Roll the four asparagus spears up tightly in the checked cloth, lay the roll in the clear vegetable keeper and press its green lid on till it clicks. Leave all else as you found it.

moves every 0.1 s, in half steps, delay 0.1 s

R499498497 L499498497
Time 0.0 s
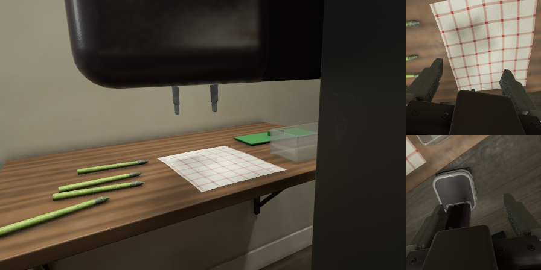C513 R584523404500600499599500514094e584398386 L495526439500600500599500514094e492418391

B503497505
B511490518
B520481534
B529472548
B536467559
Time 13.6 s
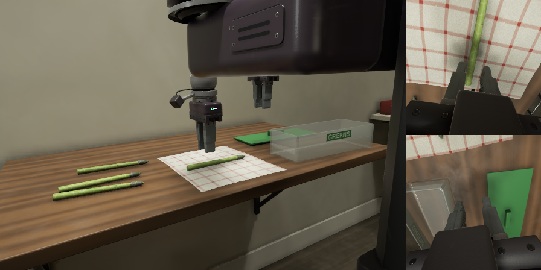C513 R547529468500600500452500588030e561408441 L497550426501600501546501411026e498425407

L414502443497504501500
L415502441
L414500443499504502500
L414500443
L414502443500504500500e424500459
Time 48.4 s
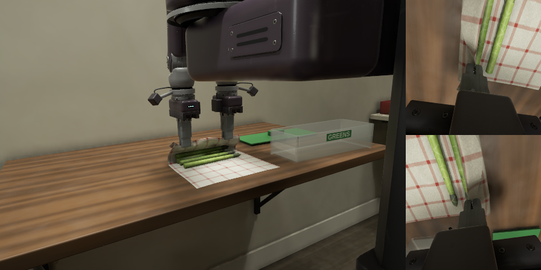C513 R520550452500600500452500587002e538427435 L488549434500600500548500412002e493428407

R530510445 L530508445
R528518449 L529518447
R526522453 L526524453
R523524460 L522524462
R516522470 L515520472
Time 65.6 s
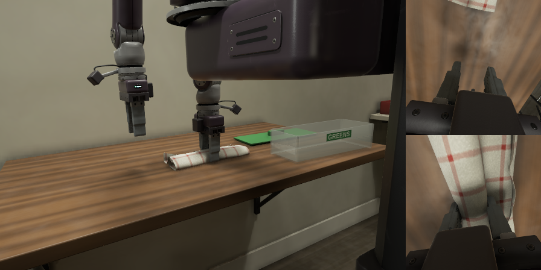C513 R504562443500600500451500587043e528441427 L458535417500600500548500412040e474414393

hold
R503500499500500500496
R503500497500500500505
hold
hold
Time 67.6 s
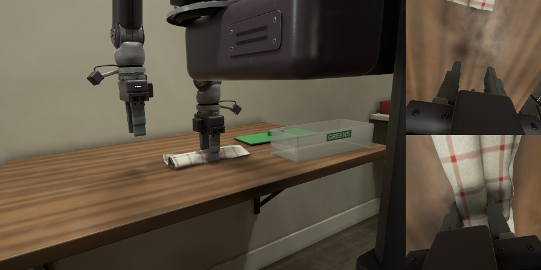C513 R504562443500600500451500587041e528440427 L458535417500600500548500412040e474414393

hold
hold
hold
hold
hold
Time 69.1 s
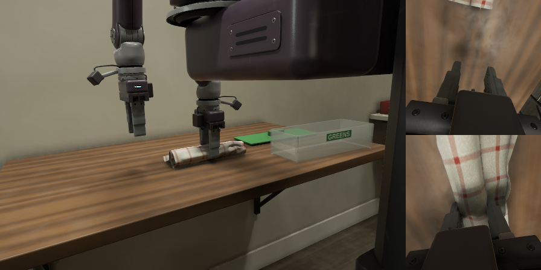C513 R504555443500600500451499587041e529435426 L458535417500600500548500412040e474414393

R503450499
R503444499
R503428499
R505410498
R520406500
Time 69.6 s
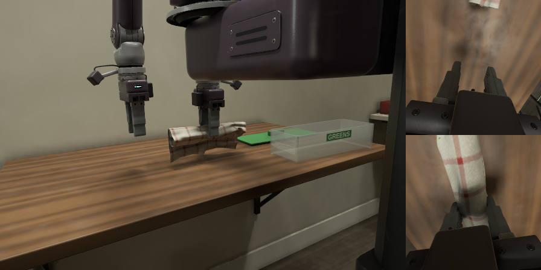C513 R504539443499600501451499587041e534420423 L458535417500600500548500412040e474414393

R543414502
R572444507498502499500
R594476510
R603494510499502497500
R606500509501504498500
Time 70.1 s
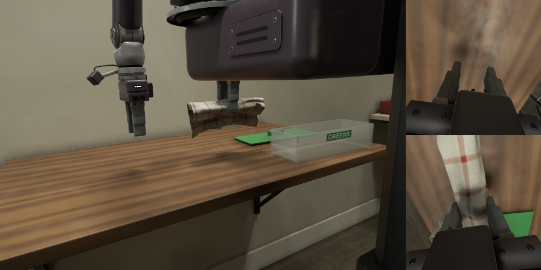C513 R523526445499600500452500588041e548406424 L458535417500600500548500412040e474414393

R608502510501504498500
R608502510
R606502509501502498500
R606504509501504498500e554492531 Le501502498
R607504512
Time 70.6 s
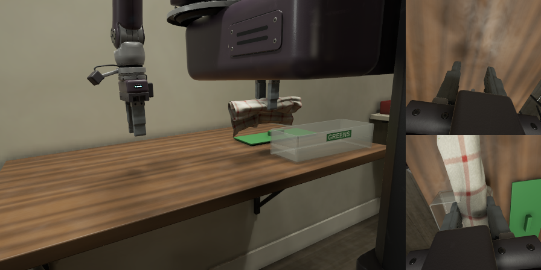C513 R552527448499600500455499589041e563402431 L458535417500600500548500412040e474414392

R607504512
R609502508499504497500
R607502507
R602502507502502496500
R595504509502502496500
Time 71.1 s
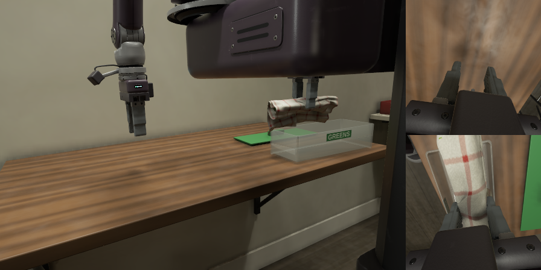C513 R580528452499600500456499590041e583402436 L458535417500600500548500412040e474414392

R577502505
R557500504501502498500
R532498502
L499498497
hold
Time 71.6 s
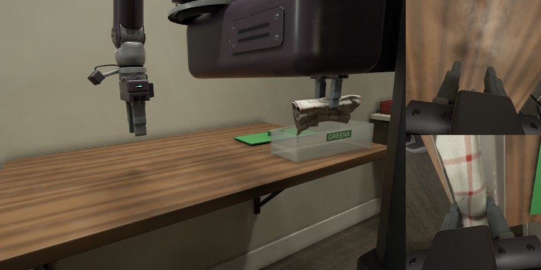C513 R592528453500600500458500591041e592402437 L458535417500600500548500412040e474414392

hold
hold
hold
hold
hold
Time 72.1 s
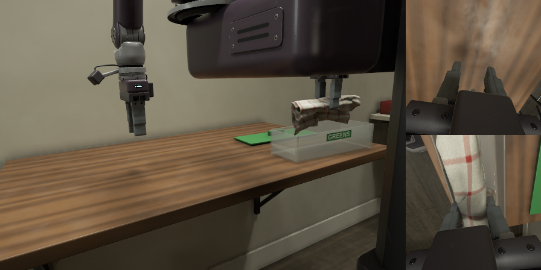C513 R592528453500600500457500590041e592402437 L458535417500600500548500412040e474414392

hold
hold
hold
hold
hold
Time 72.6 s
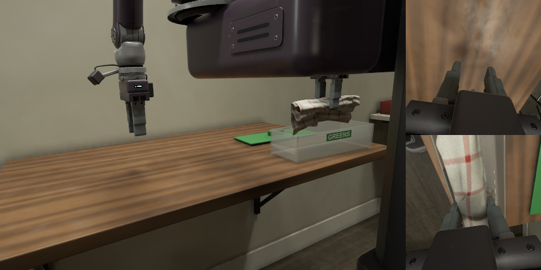C513 R592528453500600500457500591041e592402437 L458535417500600500548500412040e474414392

hold
hold
hold
hold
hold
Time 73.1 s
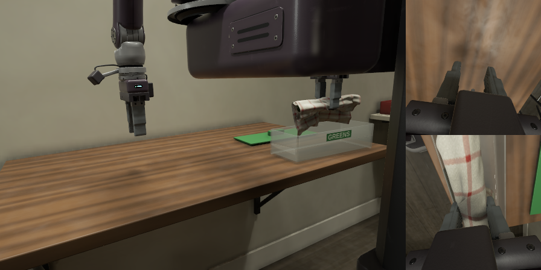C513 R592528453500600500457500590041e592402437 L458535417500600500548500412040e474414392

hold
hold
R503518493
R505538489
R505552489500502500500
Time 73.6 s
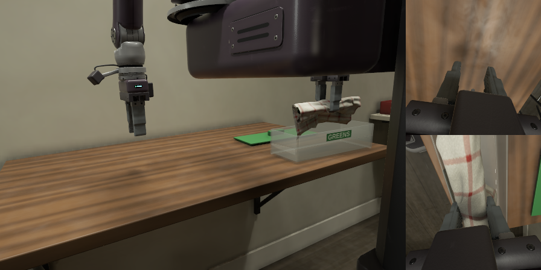C513 R593534452500600500458500591040e592406440 L458535417500600500548500412040e474414392

R504558491
R503560495
R499560497e503558541 Le501500498
R498550499
R498540504
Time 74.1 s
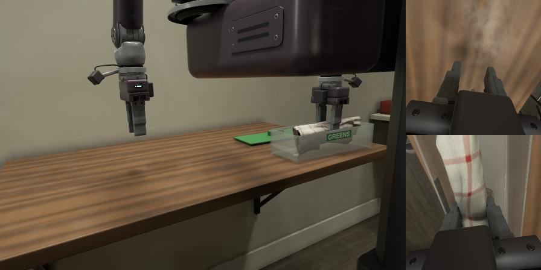C513 R593549452500600500458500591040e593421450 L458535417500600500548500412040e474414392

R497534507
R494530508
R493522510
R494516513
R493514515
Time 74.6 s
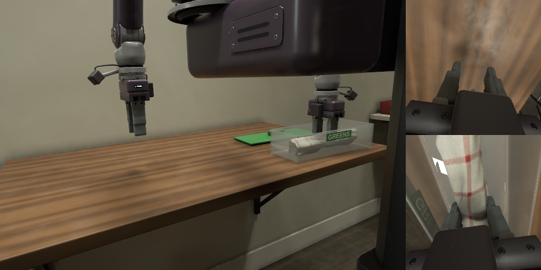C513 R592557455500600500458500591040e592430454 L458535417500600500548500412040e474414392

R492510512
R495504506
hold
hold
hold
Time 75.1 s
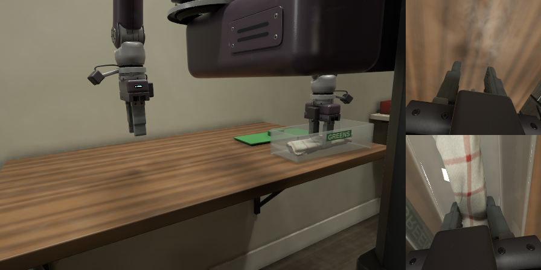C513 R590559457500600500458500591040e591431455 L458535417500600500548500412040e474414392

hold
R501498498
hold
hold
hold
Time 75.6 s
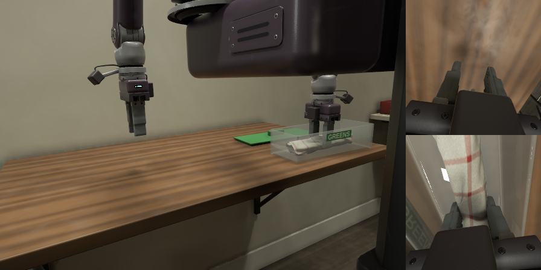C513 R591559457500600500458500591040e591431455 L458535417500600500548500412040e474414392

hold
R499498497500500500512
hold
hold
R501498498
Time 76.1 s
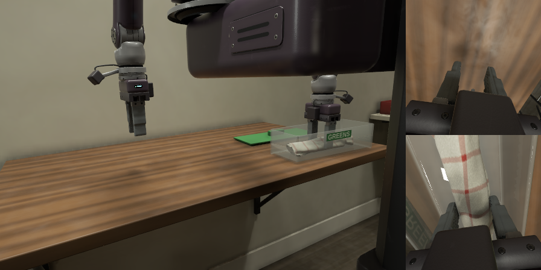C513 R590559457500600500458500591052e591432455 L458535417500600500548500412040e474414392

R501490498
R501472498
R501450498
R500428496
R498414495e499420453
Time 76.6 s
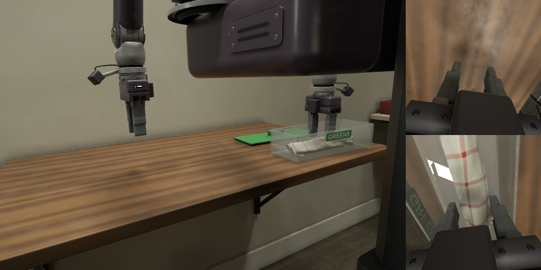C513 R591549457500600501458500591052e591421451 L458535417500600500548500412040e474414392

R494408493e497420439
R492410490e492424432 Le497500503
R490420489e492434441
R490436489e493448457 Le499500502
R491454491
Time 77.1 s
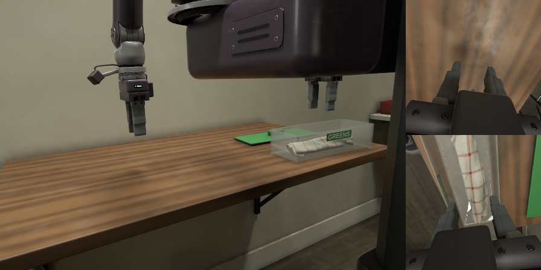C513 R588527455500600501458499591052e589402435 L458535417500600500548500412040e474414392

R494472493
R498486495
hold
hold
hold
hold
